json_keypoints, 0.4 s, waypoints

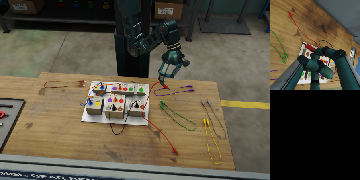R 359 203 1129, 59 -27 -76, -9 -96 27, 13, tips 0 29 105, 7 4 148, -6 4 148. Base. Camera 1019 159 1866, -63 -8 -77, -13 99 0
{"arm": {"points": [287.7, 234.7, 1220.4, 360.4, 218.6, 1124.8, 357.4, 186.7, 1133.7], "thumb": [0.0, 29.2, 104.9], "index": [7.4, 4.3, 147.9], "middle": [-6.2, 3.6, 148.2]}, "base": [0.0, 0.0, 0.000]}

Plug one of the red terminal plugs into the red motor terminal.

{"arm": {"points": [209.1, 178.4, 1128.0, 285.6, 124.4, 1052.3, 286.1, 109.5, 1066.2], "thumb": [0.0, 29.1, 105.0], "index": [-0.7, -0.6, 142.5], "middle": [1.5, -0.5, 142.9]}, "base": [-0.1, 0.0, 0.000]}
